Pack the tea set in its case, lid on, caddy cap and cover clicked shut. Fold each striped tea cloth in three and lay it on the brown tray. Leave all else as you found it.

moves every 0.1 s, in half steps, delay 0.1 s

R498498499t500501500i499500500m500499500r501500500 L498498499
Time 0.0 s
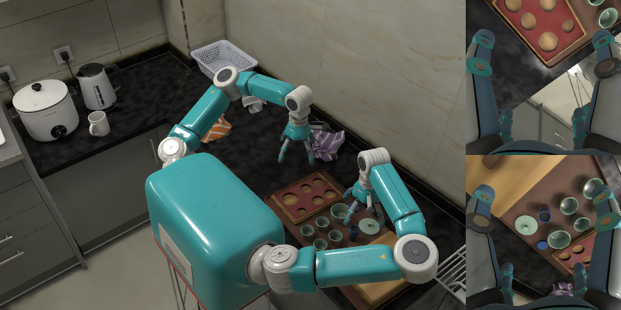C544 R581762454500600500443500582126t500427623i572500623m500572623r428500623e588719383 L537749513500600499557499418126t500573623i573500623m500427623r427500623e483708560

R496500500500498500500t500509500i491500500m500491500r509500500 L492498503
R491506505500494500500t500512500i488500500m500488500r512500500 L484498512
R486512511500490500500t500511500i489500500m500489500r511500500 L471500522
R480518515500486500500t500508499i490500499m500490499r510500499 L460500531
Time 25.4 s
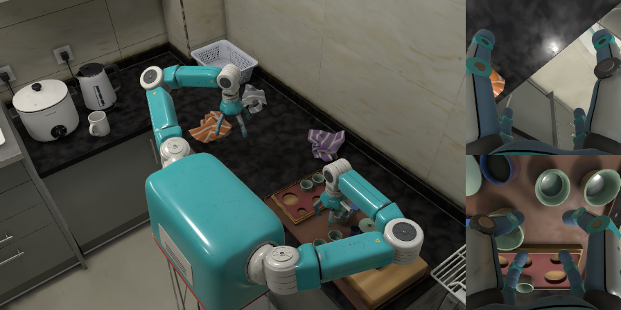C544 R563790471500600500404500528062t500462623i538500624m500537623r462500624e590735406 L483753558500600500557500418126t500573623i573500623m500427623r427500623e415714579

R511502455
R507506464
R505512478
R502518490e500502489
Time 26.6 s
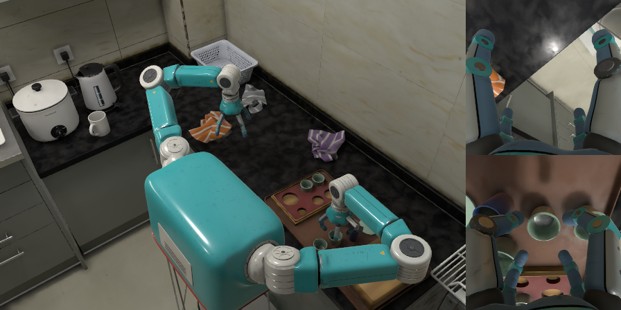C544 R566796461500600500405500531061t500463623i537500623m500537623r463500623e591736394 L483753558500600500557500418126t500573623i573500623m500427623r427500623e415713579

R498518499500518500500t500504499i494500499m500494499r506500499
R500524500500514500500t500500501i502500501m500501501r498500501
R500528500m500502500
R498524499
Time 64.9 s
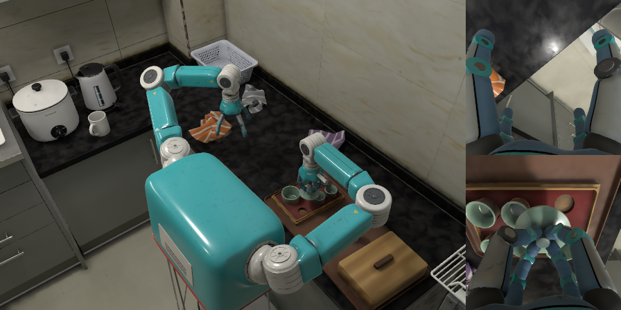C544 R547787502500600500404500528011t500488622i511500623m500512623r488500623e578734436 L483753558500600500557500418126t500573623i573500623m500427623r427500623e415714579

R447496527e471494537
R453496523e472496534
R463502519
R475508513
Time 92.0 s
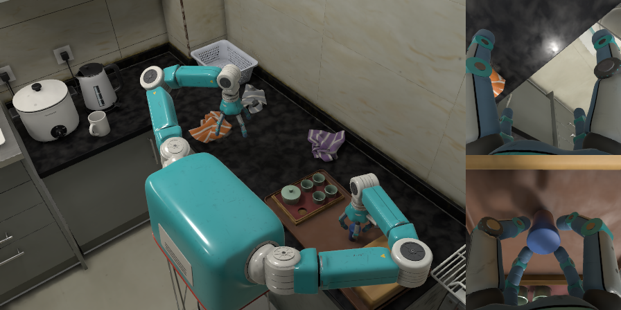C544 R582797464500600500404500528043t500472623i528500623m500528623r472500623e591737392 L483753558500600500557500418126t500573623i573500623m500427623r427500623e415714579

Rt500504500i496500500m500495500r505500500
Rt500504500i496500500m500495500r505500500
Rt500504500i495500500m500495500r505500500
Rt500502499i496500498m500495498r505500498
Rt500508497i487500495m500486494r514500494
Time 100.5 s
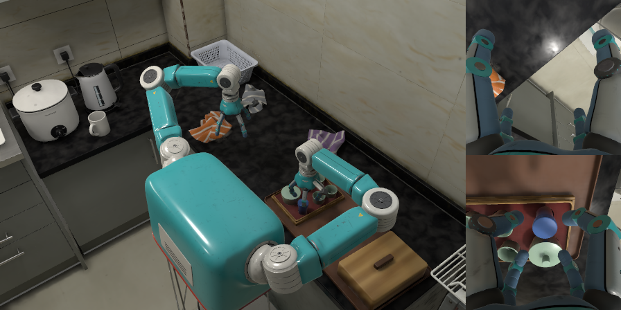C544 R545784491500600501405500531069t500458623i540500623m500540623r460500623e582731429 L483753558500600500557500418126t500573623i573500623m500427623r427500623e415714579

R549492438498520499500
R550494437500522500500i502500500e524490425
R549494438500522500500
R549494438500522500500
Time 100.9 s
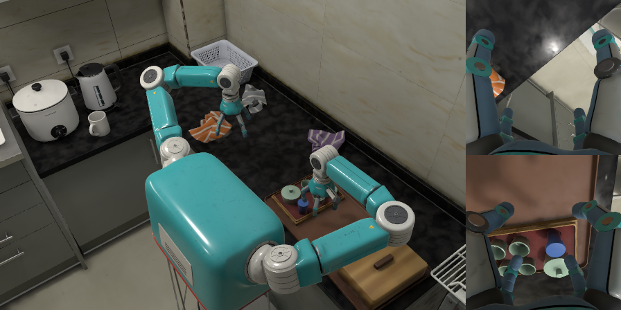C544 R555782479500600500411500545088t500449623i550500623m500550623r450500623e587729414 L483753558500600500557500418126t500573623i573500623m500427623r427500623e415713579

R550494437500520500500
R550494437500520500500
R549494438500522500500
R549494438500522500500
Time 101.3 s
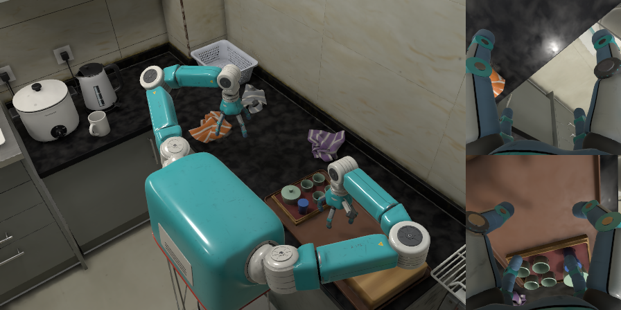C544 R566781465500600501419500558088t500449623i550500623m500550623r450500623e590728397 L483753558500600500557500418126t500573623i573500623m500427623r427500623e415713579

R551494437498520499500
R551494437498522499500
R549494438500522500500
R549494438500522500500
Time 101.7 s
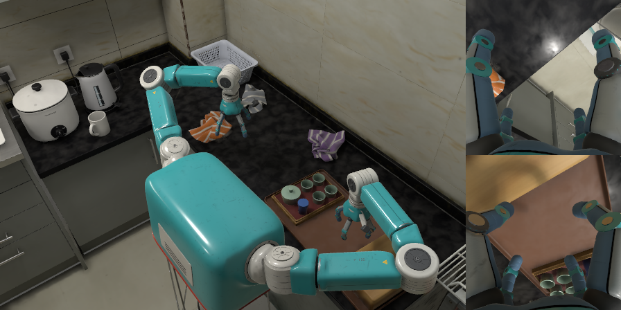C544 R577780451500600500430500571088t500449623i550500623m500550623r450500623e589727380 L483753558500600500557500418126t500573623i573500623m500427623r427500623e415713579

R549494438500520500500
R548494440500520500500e477486442
R545494443500520500500
R540496450500516500500
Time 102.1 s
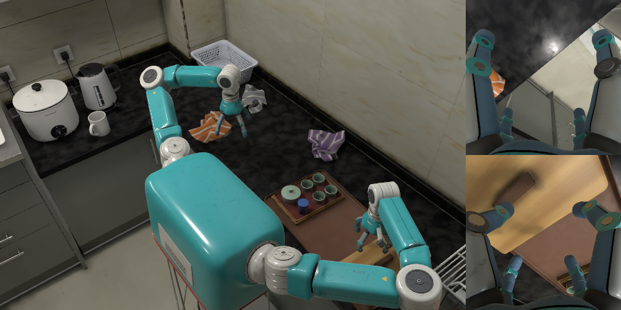C544 R588780438500600500442500581088t500449623i550500623m500550623r450500623e584725366 L483753557500600500557500418126t500573623i573500623m500427623r427500623e415713579

R529504463498512499500
R519512476498508499500
R510518487500506500500
R502524495
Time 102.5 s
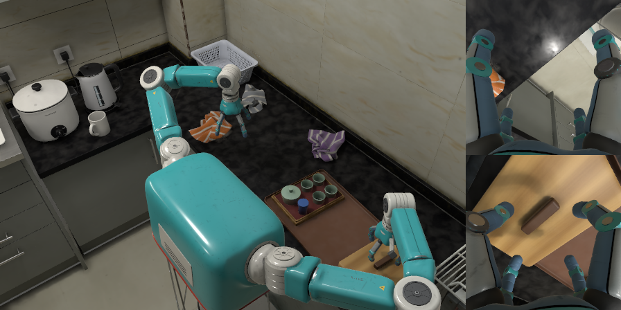C544 R594781429500600500450500587088t500449623i550500623m500550623r450500623e581725358 L483753558500600500557500418126t500573623i573500623m500427623r427500623e415714579

R499522497
R498516499
hold
hold
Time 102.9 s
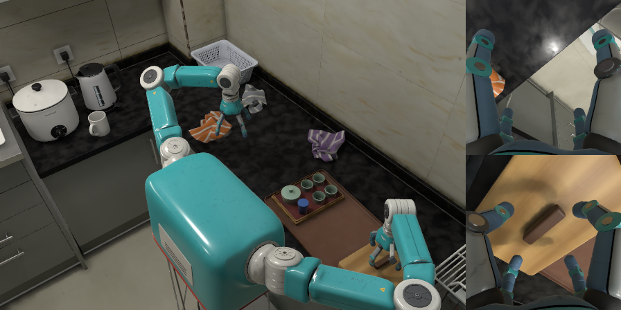C544 R595786428500600500451500587088t500449623i550500623m500550623r450500623e581726358 L483753558500600500557500418126t500573623i573500623m500427623r427500623e415714579

hold
R500502500t500503500i496500500m500496500r504500500
R500510500t500509500i488500500m500488500r512500500
R499516497t500504500i495500500m500495500r505500500
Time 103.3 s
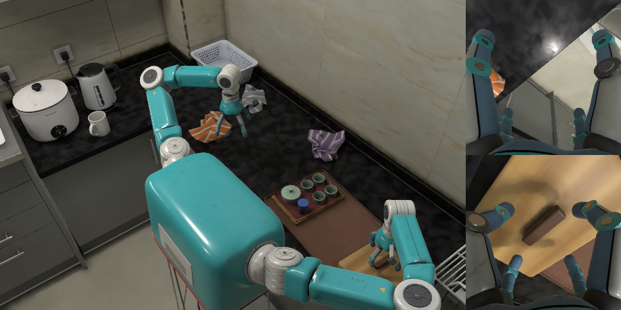C544 R595787428500600500451500587085t500451623i549500623m500549623r451500623e581727358 L483753558500600500557500418126t500573623i573500623m500427623r427500623e415714579

R499518497t500510499i487500499m500487499r513500499
R499516497t500497500i505500500m500505500r495500500
R499514497
R499510497i508500500r492500500
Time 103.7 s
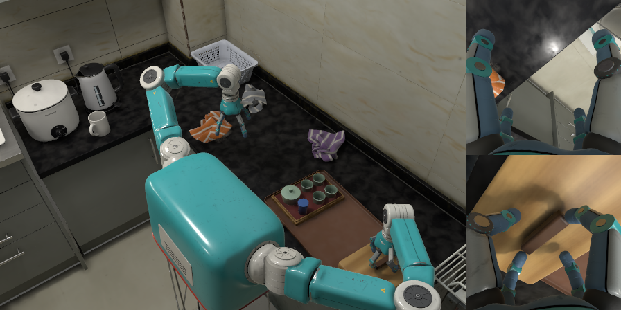C544 R595791428500600500451500587072t500456623i542500623m500542623r458500623e582728358 L483753558500600500557500418126t500573623i573500623m500427623r427500623e415714579

R500506500i504500500r496500500
R500502500i501500500r499500500
hold
hold
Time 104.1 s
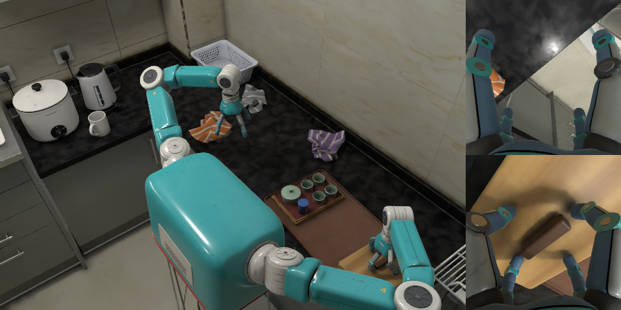C544 R595793428500600500451500587082t500452623i548500623m500548623r452500623e582729358 L483753558500600500557500418126t500573623i573500623m500427623r427500623e415714579

Rt500504500i496500500m500496500r504500500
Rt500505500i495500500m500495500r505500500
Rt500505500i495500500m500495500r505500500
Rt500505500i495500500m500495500r505500500
Rt500505500i495500500m500495500r505500500
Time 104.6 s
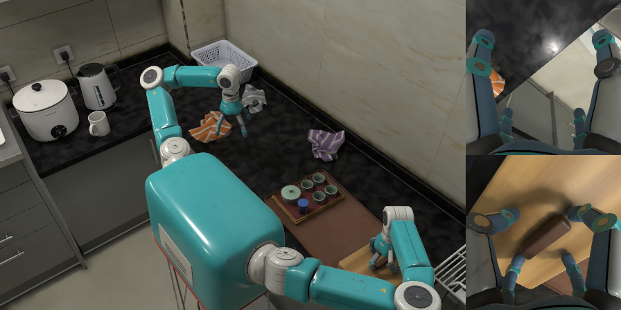C544 R595792428500600500451500587073t500457623i543500623m500543623r457500623e582729358 L483753558500600500557500418126t500573623i573500623m500427623r427500623e415714579

Rt500505500i495500500m500495500r505500500
Rt500505500i495500500m500495500r505500500
Rt500505500i501500500m500495500r500500499
Rt500505500i501500500m500495500r499500500
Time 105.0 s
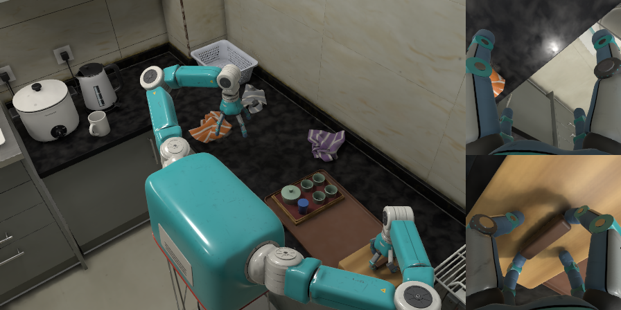C544 R595792428500600500451500587062t500463623i540500623m500538623r460500623e582729358 L483753558500600500557500418126t500573623i573500623m500427623r427500623e415714579

Rt500505500m500495500
Rt500505500m500495500
Rt500505500m500495500
Rt500505500m500495500
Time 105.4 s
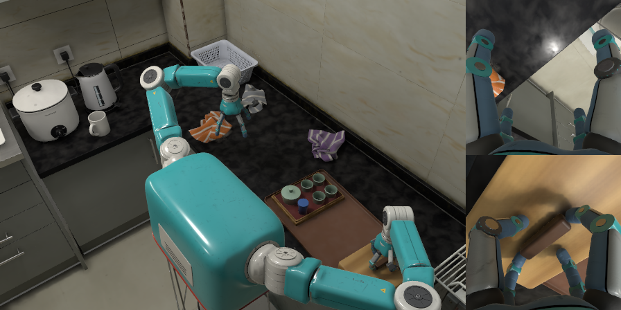C544 R595792428500600500451500587050t500469623i542500623m500532623r458500623e582729358 L483753558500600500557500418126t500573623i573500623m500427623r427500623e415714579

Rt500505500m500495500
Rt500505500m500495500
Rt500505500m500495500
Rt500505500m500495500
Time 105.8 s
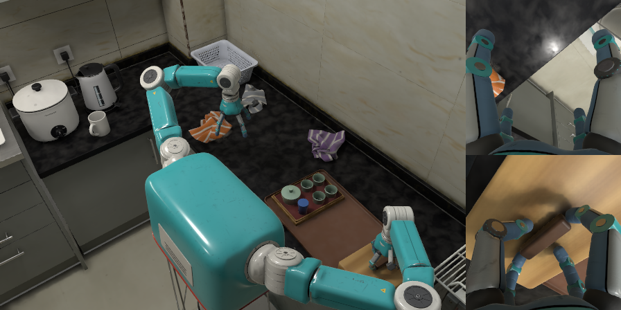C544 R595792428500600500451500587038t500476623i542500623m500527623r458500623e582729358 L483753558500600500557500418126t500573623i573500623m500427623r427500623e415714579

Rt500505500m500495500
Rt500505500m500495500
Rt500505500m500495500
Rt500505500m500495500
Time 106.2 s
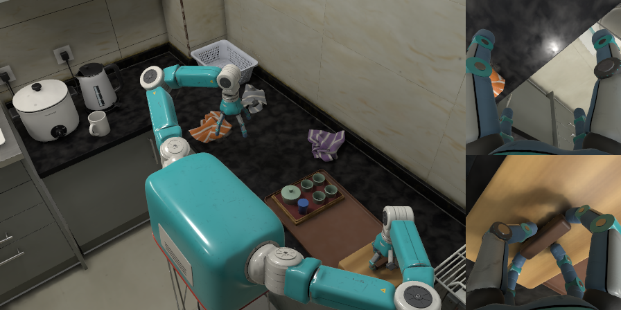C544 R595792428500600500451500587027t500482623i542500623m500521623r458500623e582729358 L483753558500600500557500418126t500573623i573500623m500427623r427500623e415714579

Rt500505500m500495500
Rt500505500m500495500
Rt500500499m500495500
Rt500499500m500494500
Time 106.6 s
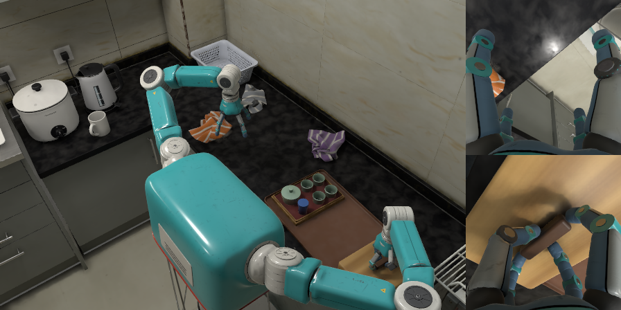C544 R595792428500600500451500587017t500486624i542500623m500516623r458500623e582729358 L483753557500600500557500418126t500573623i573500623m500427623r427500623e415714579

Rt500506497i492500499m500492496r509500499
R498498499t500519490i472500492m500476484r528500492
Rt500529479i457500480m500465468r543500480
Rt500531476i454500476m500462464r546500476
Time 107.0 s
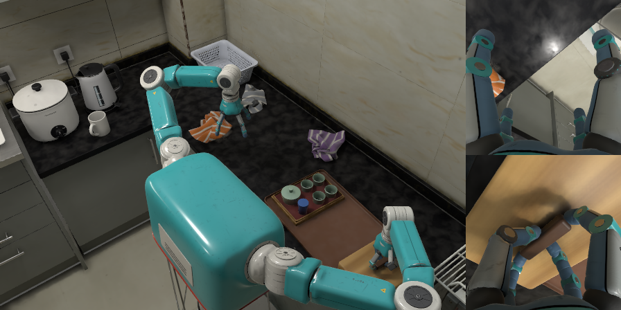C544 R595793428500600500451500587012t500488623i539500623m500513622r461500623e582729358 L483753558500600500557500418126t500573623i573500623m500427623r427500623e415714579

hold
Rt500529477
Rm500463465
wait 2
R498488499
R498478499
R500466500
R500456500
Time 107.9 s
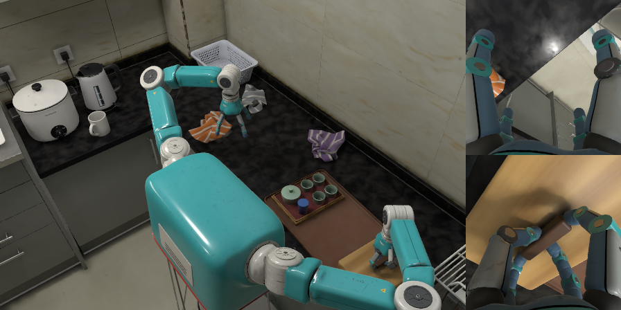C544 R595791428500600500451500587011t500488622i538500622m500512622r462500623e581728358 L483753558500600500557500418126t500573623i573500623m500427623r427500623e415714579

R497448501
R496446505
R490452518
R482462531m500463466e510488526
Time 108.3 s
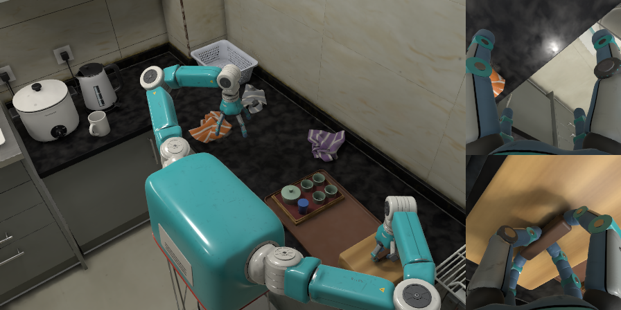C544 R595781428500600500451500587011t500488622i538500622m500512622r462500623e581725358 L483753558500600500557500418126t500573623i573500623m500427623r427500623e415714579

R474474545e516492542
R470484554e521498553
R468488558e521500557
R466488557
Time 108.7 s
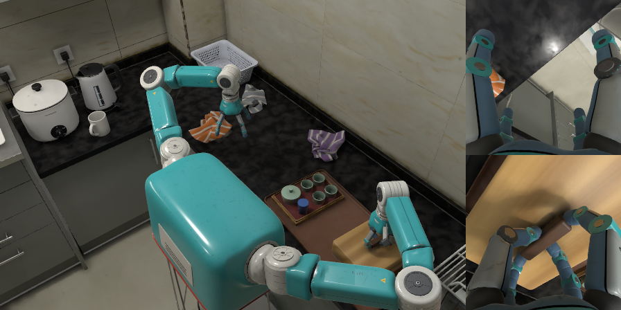C544 R590775438500600500451500587011t500488622i538500622m500513622r462500623e584724366 L483753558500600500557500418126t500573623i573500623m500427623r427500623e415714579

R466488557
R468488558
R467488560
R465488559
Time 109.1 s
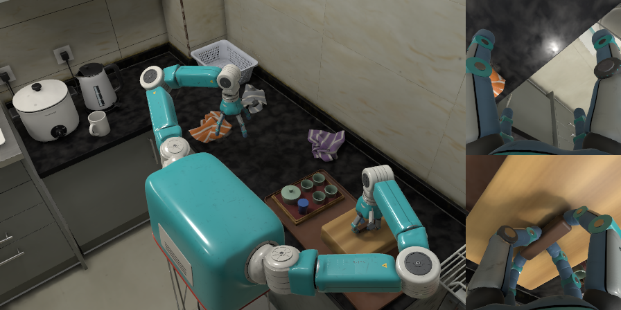C544 R583774451500600500451500587011t500488622i538500622m500513622r462500623e588724379 L483753558500600500557500418126t500573623i573500623m500427623r427500623e415713579

R466488557m500464467
R466488557
R466488557
R466490557e495492561
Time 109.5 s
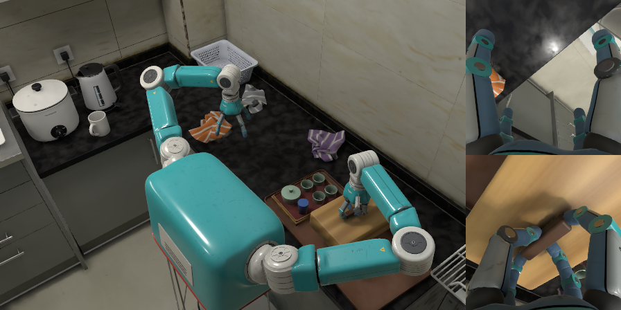C544 R576772464500600500451500587011t500488622i538500622m500513622r462500623e589724394 L483753558500600500557500418126t500573623i573500623m500427623r427500623e415713579

R467490555e491488561
R466490557
R466492557
R466492557
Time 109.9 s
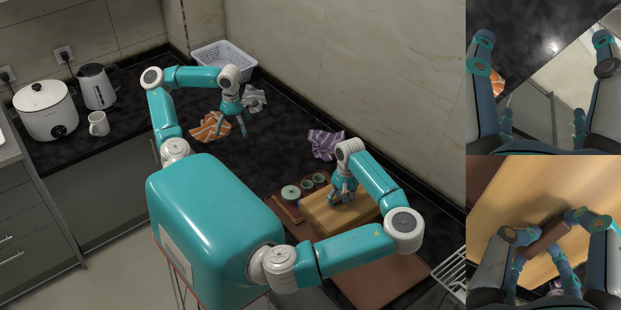C544 R569770477500600500451500587011t500488622i538500622m500513622r462500623e588722408 L483753558500600500557500418126t500573623i573500623m500427623r427500623e415714579

R464494556
R464496556
R464498556i455501476m500464469r545501476
R464496556
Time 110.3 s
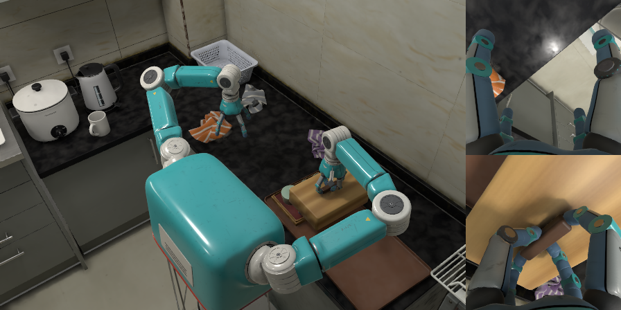C544 R562770490500600500451500587011t500488622i538500622m500513622r462500623e584722422 L483753558500600500557500418126t500573623i573500623m500427623r427500623e415714579

R464496556
R467496555
R469496552e467496551
R471498546e467494546
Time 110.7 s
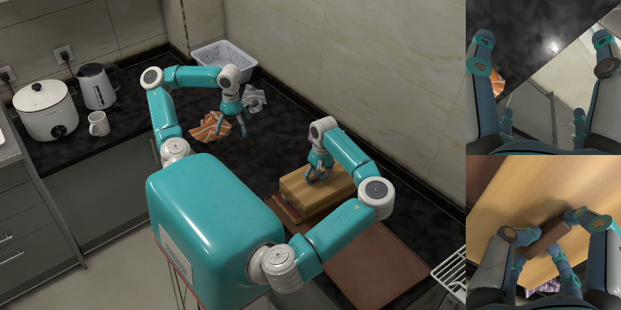C544 R555770503500600500451500587011t500488622i538500622m500513622r462500623e577723435 L483753558500600500557500418126t500573623i573500623m500427623r427500623e415714579

R477504533
R486512522
R493514510
R495520502
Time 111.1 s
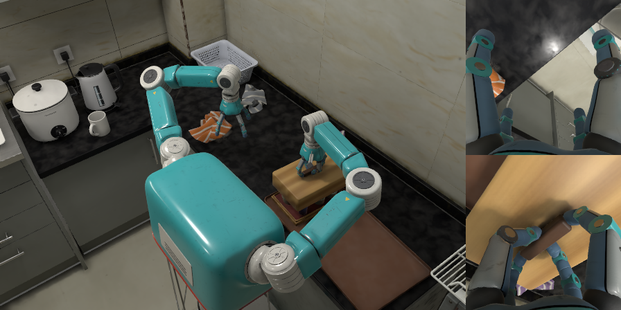C544 R550771511500600500451500587011t500488622i538500622m500513622r462500623e572723443 L483753558500600500557500418126t500573623i573500623m500427623r427500623e415714579

R498516499
R499512497i455501476r545501476
Ri455501476r545501476
Ri455501476r545501476
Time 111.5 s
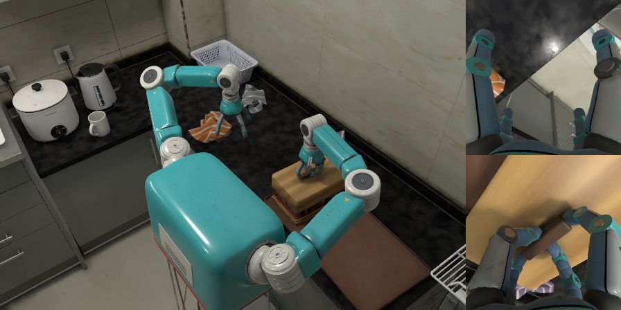C544 R550776511500600500451500587011t500488622i538500622m500513622r462500623e572725443 L483753558500600500557500418126t500573623i573500623m500427623r427500623e415714579

Ri455501476m500464470r545501476
Ri455501476r545501476
R500498500i455501476r545501476
R500502500i455501476r545501476
R498508499i455501476r545501476
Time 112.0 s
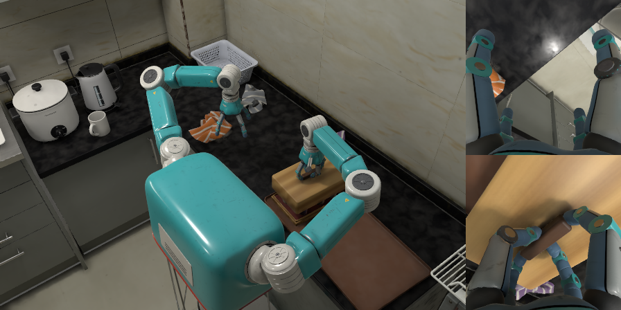C544 R550776511500600500451500587011t500488622i538500622m500513622r462500623e572725443 L483753558500600500557500418126t500573623i573500623m500427623r427500623e415714579

R496514498i455501476r545501476
R497518497500498500500i455502476r545502476
R499520497i455502476r545502476
R498520499i455502476r545502476
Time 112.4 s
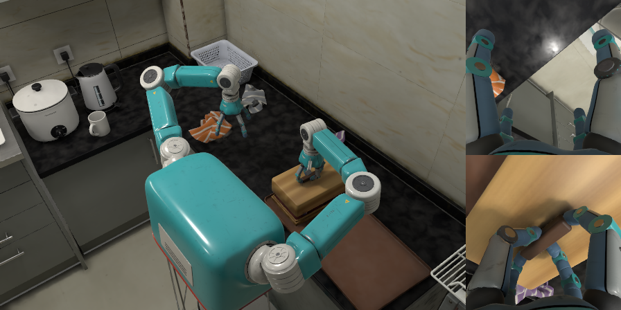C544 R550780511500600500451500587011t500488622i538500622m500513622r462500623e572728443 L483753558500600500557500418126t500573623i573500623m500427623r427500623e415714579

R498518499t500529476i455502475r545502475
R498514499i455502475r545502475
R498510499i455502475r545502475
R498506499t500529477i455502476r545502476
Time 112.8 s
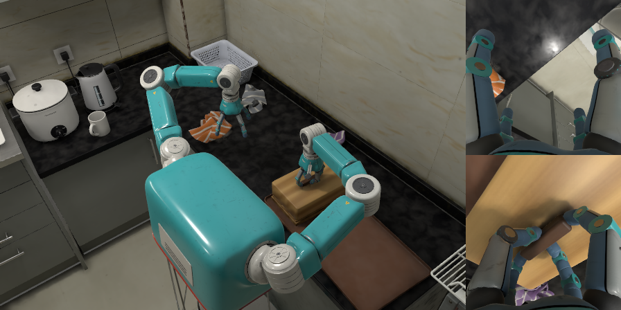C544 R550785511500600500451500587011t500488622i538500622m500513622r462500622e573730443 L483753558500600500557500418126t500573623i573500623m500427623r427500623e415714579

Ri455502476r545502476
R499498497i455502476r545502476
Ri455502476r545502476
Ri455502476r545502476
Ri455502476m500465471r545502476
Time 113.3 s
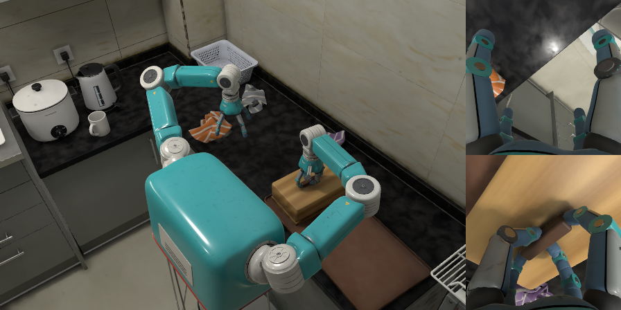C544 R550786511500600500451500587011t500488622i538500622m500513622r462500623e573731443 L483753558500600500557500418126t500573623i573500623m500427623r427500623e415714579

R498496499i455502476r545502476
R498500499i455502476r545502476
R498502499i455502476r545502476
R498502499i455502476r545502476
R498502499i455502476r545502475
R498504499i455502476r545502475
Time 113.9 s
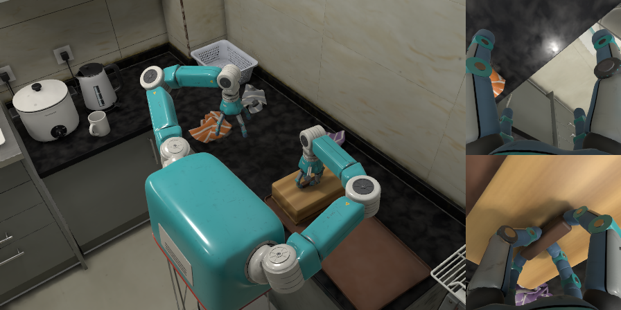C544 R550787511500600500451500587011t500488622i538500622m500513622r462500623e573732443 L483753558500600500557500418126t500573623i573500623m500427623r427500623e415714579

R498504499i455502476r545502475
R498502499i455502475r545502475
R499502497i455502475r545502475
R498502499i455502475r545502475
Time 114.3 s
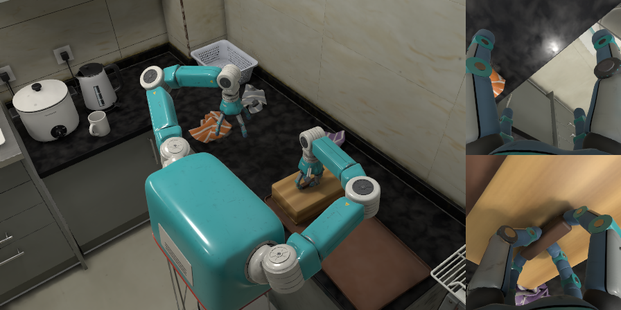C544 R550788511500600500451500587011t500488622i538500622m500513622r462500622e573732443 L483753558500600500557500418126t500573623i573500623m500427623r427500623e415714579

R498506499i455502476r545502476
Ri455502476r545502476
Ri455503476m500465472r545503476
R500508500i455503476r545503475
Ri455503476r545503475
Ri455503476r545503476
Ri455503476r545503476
R499510497i455503476r544503476
R499512497i455503475r545503475
R498514499i455503476r545503475
R500516500i455503476r545503475
R501518498i455503476r545503475
R499520497i455500477m500463465r545500477
R499522497
